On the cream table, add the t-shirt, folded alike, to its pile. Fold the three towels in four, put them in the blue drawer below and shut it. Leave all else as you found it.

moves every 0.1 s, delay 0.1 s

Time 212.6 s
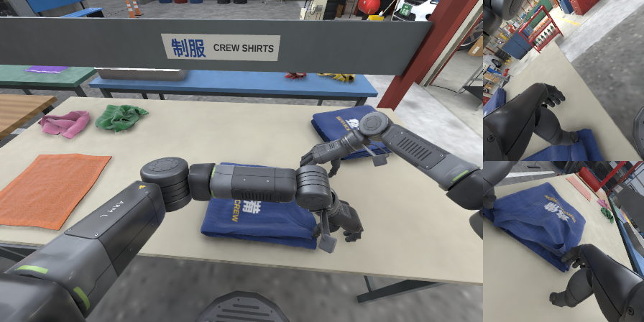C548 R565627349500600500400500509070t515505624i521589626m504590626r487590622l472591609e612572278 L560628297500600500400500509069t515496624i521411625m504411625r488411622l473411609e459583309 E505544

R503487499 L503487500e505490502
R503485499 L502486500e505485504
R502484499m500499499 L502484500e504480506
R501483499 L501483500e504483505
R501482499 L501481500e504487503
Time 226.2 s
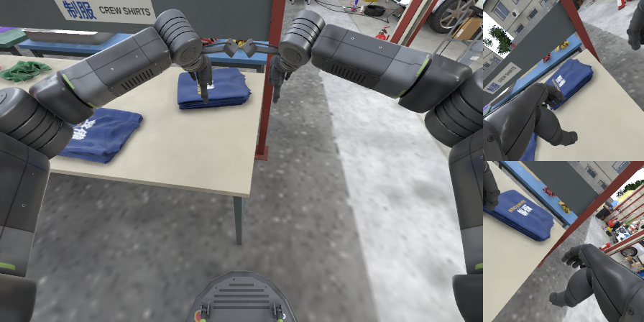C552 R526581384500599511501489599069t515505624i521589626m504589625r487590622l472591609e588542306 L473581384500599510499510401069t515496624i521411625m504411625r488411622l473411609e412551304 E500548

B503450564
B503446569
B504443573
B504440576
B504438579
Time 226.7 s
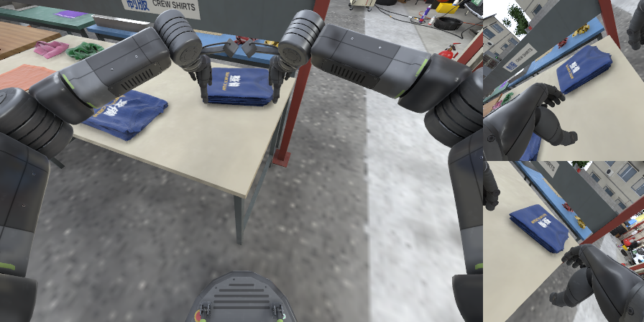C552 R526581384500599511501489599069t515505624i521589626m504589625r487590622l472591609e589542307 L473581384500599510499510401069t515496624i521411625m504411625r488411622l473411609e412551304 E500548

L501499500 B505436581
B505434584
B505433586
B505433586
B506432587
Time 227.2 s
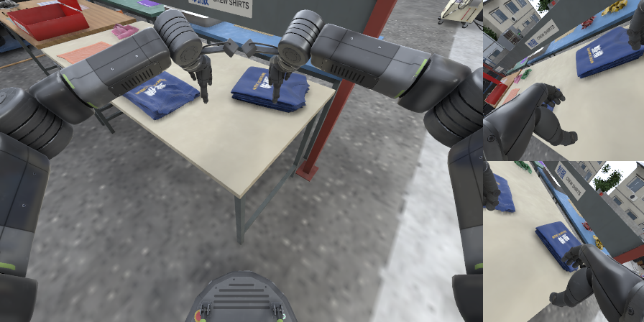C552 R526581384500599510501490599069t515505624i521589626m504589625r487590622l472591609e588542307 L473581384500599510499510401069t515496624i521411625m504411625r488411622l473411609e412551303 E500548

B505434585
B505434584
B505435582
B505436582
B505438579
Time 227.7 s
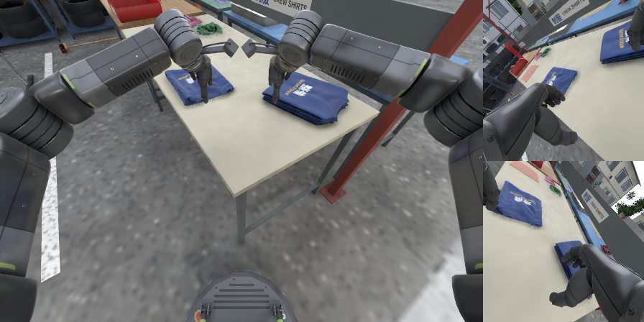C552 R526581384500599510501490599069t515505624i521589626m504589625r487590622l472591609e588542307 L473581384500599510499510401069t515496624i521411625m504411625r488411622l473411609e412551304 E500548

B504441576
B504444572
B504446569
B503450563
B502454559
